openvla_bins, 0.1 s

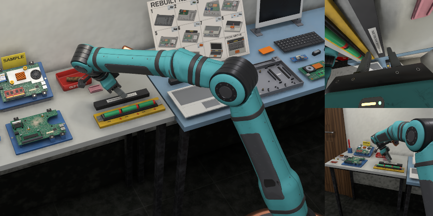R -157 -65 2025, 48 47 74, -43 -61 67, 46. Camera 1351, 4 -75 -66

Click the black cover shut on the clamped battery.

128 133 133 128 128 128 106
